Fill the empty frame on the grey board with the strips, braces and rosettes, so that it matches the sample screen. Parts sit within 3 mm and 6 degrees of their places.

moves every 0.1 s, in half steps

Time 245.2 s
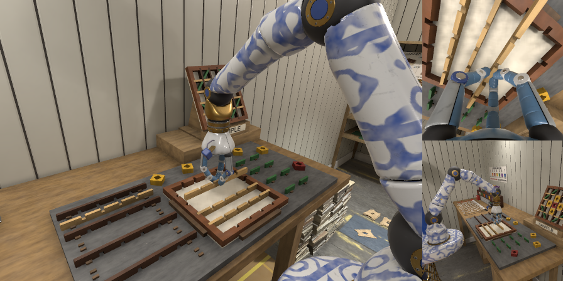C523 R508594401504600495435506575002t500487646i505505644m495505645e542489345

R508516506
R503510501
hold
hold
hold
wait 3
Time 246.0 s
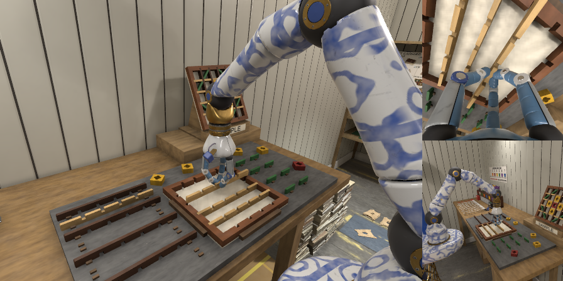C523 R508596402504600496435506575002t500487646i505505644m495505645e542490346

R499504498497500497500
R499510498492500496500
R500510500497500499500
R500508500503500503500
R500502500504500505500
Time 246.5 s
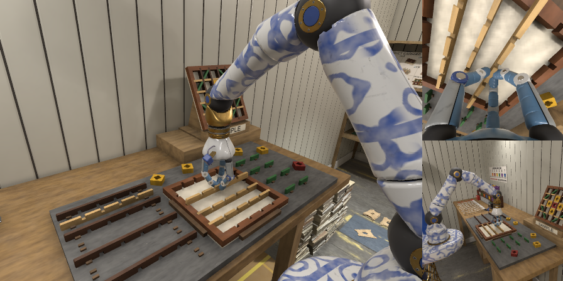C523 R508598401505600494435507575002t500487646i505505644m495505645e541491348

R499500503
R497502503
R497502503
R500502500503500501500
R502502499505500502500
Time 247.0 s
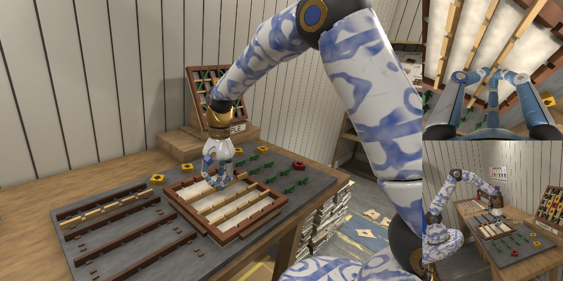C523 R508598402503600496435505575002t500487646i505505644m495505645e541490348

R502502499503500503500
R502502499503500503500
hold
hold
hold
R500504500
